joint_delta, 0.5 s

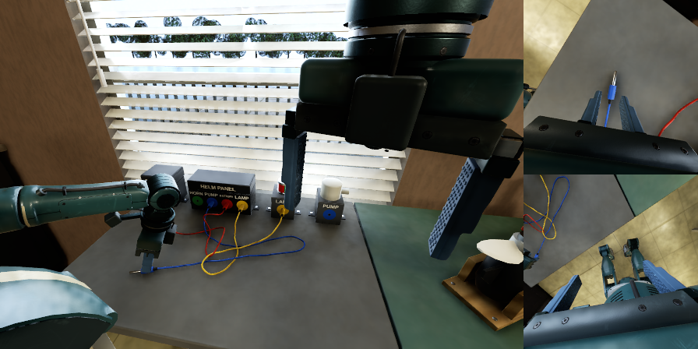R joints 133 7 -84 93 134 -97 91, 284 49 370, 0 0 -100, 0 -100 0, 110. L joints 69 88 -82 115 75 -96 156, 305 479 43, -21 27 -94, 78 62 1, 32. Torso joints 336. Base. Camera 108 45 492, 77 44 -47, 50 -87 0

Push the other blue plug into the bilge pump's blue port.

L481495488485490527509500 B500500500
